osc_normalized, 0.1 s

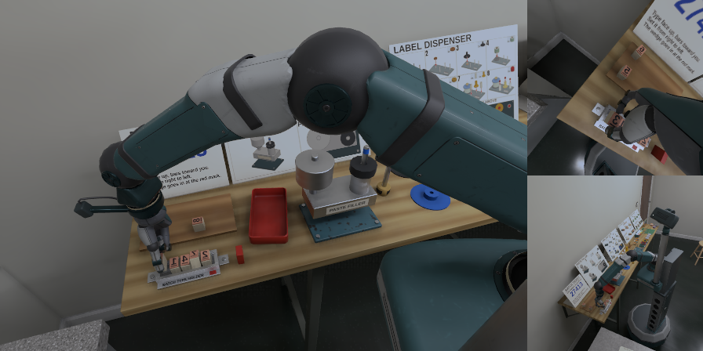R 174 604 53, -60 -13 -79, 78 11 -61, 0, tips 16 42 123, 23 73 100, 5 40 64. Camera -148 335 576, 75 10 -66, 6 -100 -7

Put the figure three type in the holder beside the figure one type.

[0.002, -0.004, -0.013, 0.000, 0.000, 0.000, 1.00, 0.000, 0.000, 0.000, 0.000, 0.000, 0.000, 0.000, 0.000, 0.000]
